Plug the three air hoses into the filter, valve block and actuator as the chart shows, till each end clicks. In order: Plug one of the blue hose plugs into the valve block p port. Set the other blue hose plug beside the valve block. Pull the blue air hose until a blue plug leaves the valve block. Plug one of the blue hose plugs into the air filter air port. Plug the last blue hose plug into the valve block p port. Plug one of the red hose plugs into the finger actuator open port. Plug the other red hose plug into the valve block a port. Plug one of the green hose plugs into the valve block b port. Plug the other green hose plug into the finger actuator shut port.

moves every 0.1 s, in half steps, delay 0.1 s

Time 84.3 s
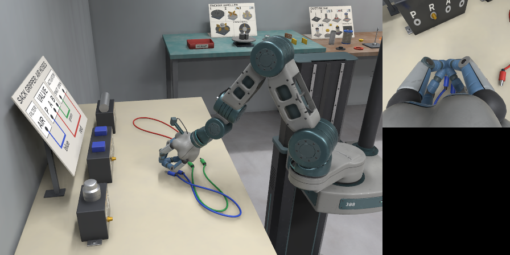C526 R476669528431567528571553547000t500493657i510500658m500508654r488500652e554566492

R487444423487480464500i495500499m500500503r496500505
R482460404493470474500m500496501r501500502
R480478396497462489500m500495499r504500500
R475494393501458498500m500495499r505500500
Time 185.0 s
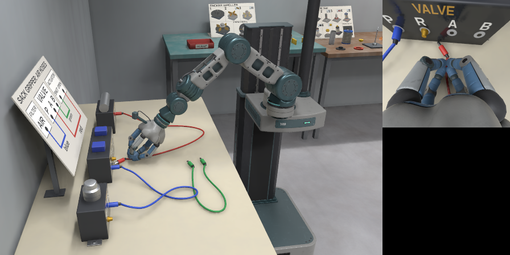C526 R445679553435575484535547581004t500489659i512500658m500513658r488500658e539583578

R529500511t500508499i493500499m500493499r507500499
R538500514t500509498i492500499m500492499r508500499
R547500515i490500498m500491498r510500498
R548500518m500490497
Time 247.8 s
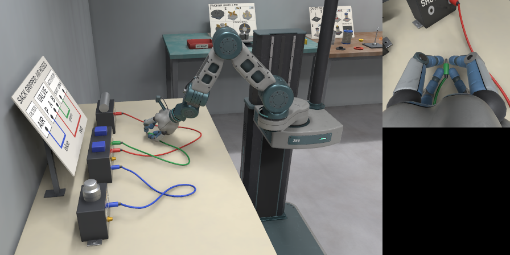C526 R457678601436563544576555534023t500480658i521500657m500521657r479500657e530575564

Rt500506500i495500500
Rt500506500i495500500
Rt500506500i495500500
Rt500506500i495500500
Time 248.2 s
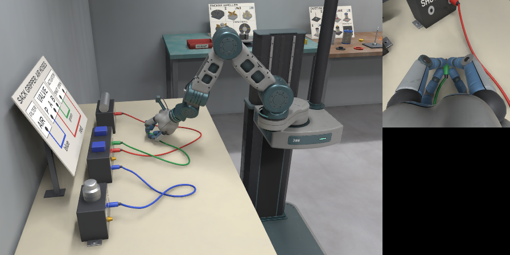C526 R457678601436563544576555534014t500488658i514500658m500521657r478500657e530575564

Rt500506500i495500500
Ri494500500
Ri493500499
Rt500507496i491500495m500494498r506500498
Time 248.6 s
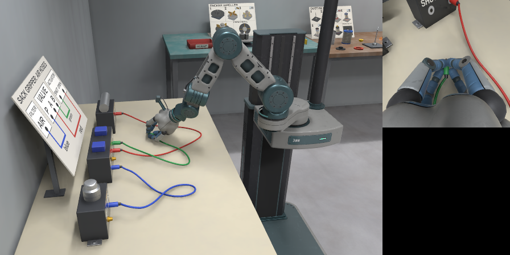C526 R457678601436563544576555534011t500491659i512500659m500521657r478500657e530575564

Rt500514492i481500488m500484493r516500493
Rt500520487i472500480m500475486r525500486
Rt500521486i470500478m500473484r527500484
hold
hold
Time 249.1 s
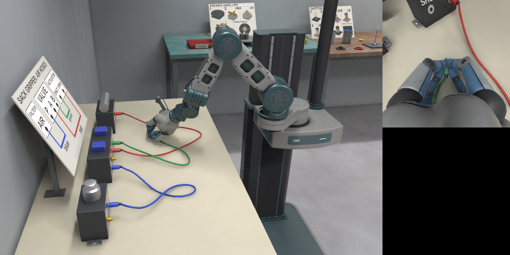C526 R457679601436563544577555534005t500494657i511500658m500519656r481500656e530575564

R500492500
R500484500
R500472500
R499464502
R489468510500496500500
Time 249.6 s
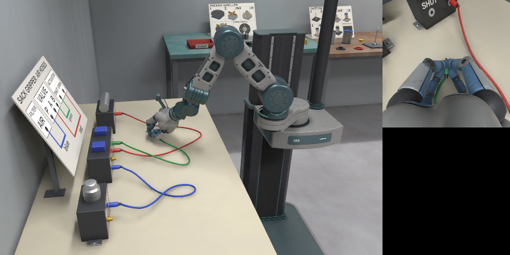C526 R457676601436563544577555534005t500494657i511500658m500519656r481500656e532573564

R477478518500490500500
R470484526500482500500
R468486529497474501500
R469488530497470501500
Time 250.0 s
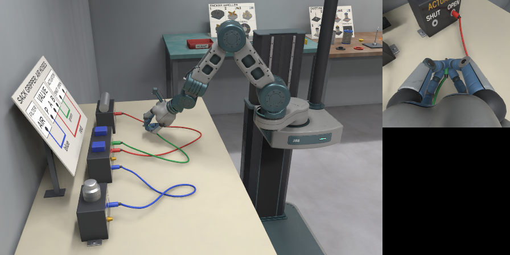C526 R452670605432563538573554541005t500494657i511500658m500518656r481500656e534568573

R470492529500468500500
R471494524500468500500
R474496524499468502500
R472496525499468502500
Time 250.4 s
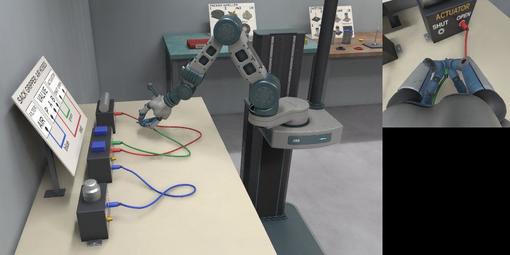C526 R446669610426564522563554556005t500494657i511500658m500518656r482500656e532567587

R471498524497466501500
R470498521497466501500
R469500523499468502500
R464502520500468500500
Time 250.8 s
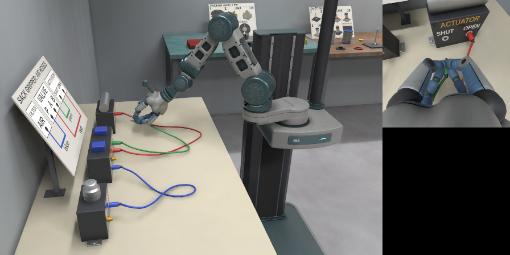C526 R440668615423564504548554569005t500494657i511500658m500518656r482500656e528568602

R462504516498470499500
R465504511497478501500
R472504504499486502500m500475485
R484504499
